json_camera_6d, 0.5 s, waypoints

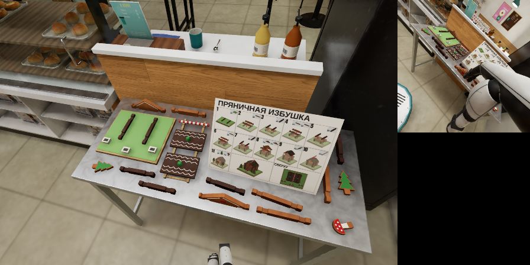R 51 362 480, 9 60 80, -3 -80 60, 136, tips 21 -16 175, 33 148 177, 9 149 178, -15 57 97, -31 54 93. Base. Camera 837, -9 -60 -80
{"arm": {"position": [0.051, 0.362, 0.480], "rotation": [-0.996, 0.074, 0.053, -0.027, -0.798, 0.602], "gripper": 0.136, "thumb": [0.021, -0.016, 0.175], "index": [0.033, 0.148, 0.177], "middle": [0.009, 0.149, 0.178], "ring": [-0.015, 0.057, 0.097], "little": [-0.031, 0.054, 0.093]}, "base": [0.000, 0.000, 0.000]}

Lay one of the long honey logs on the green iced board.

{"arm": {"position": [0.065, 0.346, 0.490], "rotation": [-0.996, 0.067, 0.058, -0.019, -0.799, 0.601], "gripper": 0.117, "thumb": [0.021, -0.002, 0.177], "index": [0.033, 0.134, 0.178], "middle": [0.009, 0.136, 0.178], "ring": [-0.014, 0.057, 0.094], "little": [-0.030, 0.056, 0.085]}, "base": [0.000, 0.000, 0.000]}
